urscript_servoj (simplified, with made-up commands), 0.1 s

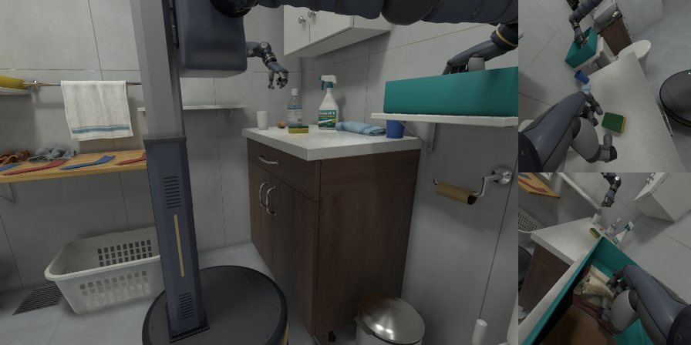R joints 63 47 -49 44 113 -94 -92, 589 -378 1008, 3 22 -97, 9 97 23, 0, tips 17 37 105, 18 58 107, 6 45 62, -10 43 56, -22 42 51. L joints 96 81 -99 108 120 -64 -57, 439 324 1063, 1 0 -100, -25 97 0, 24, tips 17 -20 106, 16 -75 108, 6 -43 74, -10 -40 66, -22 -39 59. Torso joints 771. Base. Camera -162 -812 1000, 38 89 -26, 91 -41 -3
right: servoj([1.1064, 0.8208, -0.8531, 0.7731, 1.9694, -1.6374, -1.6079])
right: rq_move(255)
right: set_thumb([0.017, 0.037, 0.105])
right: set_index([0.018, 0.058, 0.107])
right: set_middle([0.006, 0.045, 0.062])
right: set_ring([-0.010, 0.043, 0.056])
right: set_little([-0.022, 0.042, 0.051])
left: servoj([1.6806, 1.4200, -1.7338, 1.8780, 2.1019, -1.1115, -1.0000])
left: rq_move(190)
left: set_thumb([0.017, -0.020, 0.106])
left: set_index([0.016, -0.075, 0.108])
left: set_middle([0.006, -0.043, 0.074])
left: set_ring([-0.010, -0.040, 0.066])
left: set_little([-0.022, -0.039, 0.059])
set_torso([0.771])
set_base([0.000, 0.000, 0.0000])

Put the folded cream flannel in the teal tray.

right: servoj([1.1079, 0.8188, -0.8635, 0.7809, 1.9497, -1.6295, -1.6040])
right: set_thumb([0.019, 0.046, 0.100])
right: set_index([0.020, 0.048, 0.102])
right: set_ring([-0.011, 0.043, 0.056])
right: set_little([-0.021, 0.041, 0.051])
left: rq_move(189)
left: set_thumb([0.017, -0.020, 0.107])
left: set_middle([0.006, -0.043, 0.075])
left: set_little([-0.021, -0.039, 0.059])
set_base([0.000, 0.000, 0.0001])
